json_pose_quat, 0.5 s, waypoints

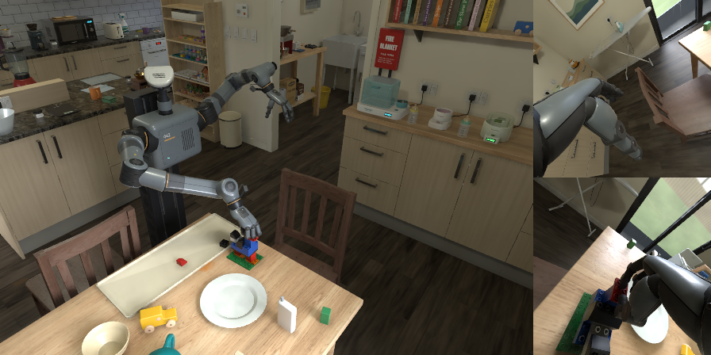R 684 -122 141, 1 1 -100, 99 -11 1, 3, tips 17 32 105, 25 58 106, 6 44 74, -13 40 66. L 430 378 433, 1 0 -100, -97 -26 -1, 96, tips 17 13 122, 29 -106 123, 6 -107 125, -18 -107 121. Base. Camera 1451 -943 1106, -54 66 -52, 77 64 0
{"right": {"position": [0.684, -0.122, 0.141], "rotation": [0.002, 0.745, 0.667, 0.007], "gripper": 0.003, "thumb": [0.017, 0.032, 0.105], "index": [0.025, 0.058, 0.106], "middle": [0.006, 0.044, 0.074], "ring": [-0.013, 0.040, 0.066]}, "left": {"position": [0.430, 0.378, 0.433], "rotation": [0.004, -0.792, 0.610, -0.004], "gripper": 0.096, "thumb": [0.017, 0.013, 0.122], "index": [0.029, -0.106, 0.123], "middle": [0.006, -0.107, 0.125], "ring": [-0.018, -0.107, 0.121]}, "base": [0.000, 0.000, 0.000]}

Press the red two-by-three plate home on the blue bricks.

{"right": {"position": [0.683, -0.123, 0.136], "rotation": [-0.002, 0.745, 0.668, 0.002], "gripper": 0.001, "thumb": [0.018, 0.034, 0.106], "index": [0.025, 0.058, 0.108], "middle": [0.006, 0.044, 0.072], "ring": [-0.013, 0.040, 0.064]}, "left": {"position": [0.432, 0.378, 0.432], "rotation": [0.004, -0.792, 0.610, -0.003]}, "base": [0.000, 0.000, -0.001]}
